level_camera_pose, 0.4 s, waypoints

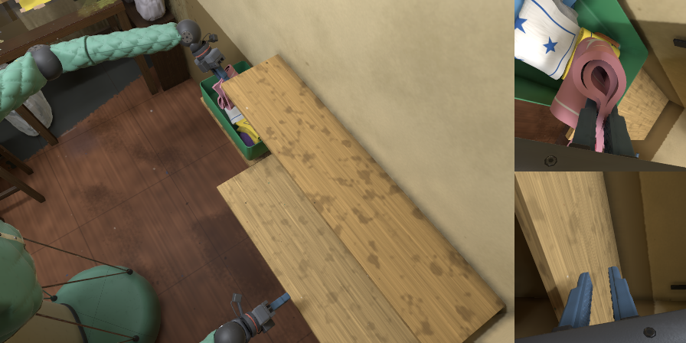R 64 1214 144, 77 31 55, 26 -95 18, 20. L -133 1074 887, 55 75 -36, 64 -66 -40, 10. Base. Camera 2079, -2 90 43, 100 2 0
R516803286577531555526405518020 L467768472555575464564434460010 B500500500

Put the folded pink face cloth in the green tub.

L480776469557556440539417459000
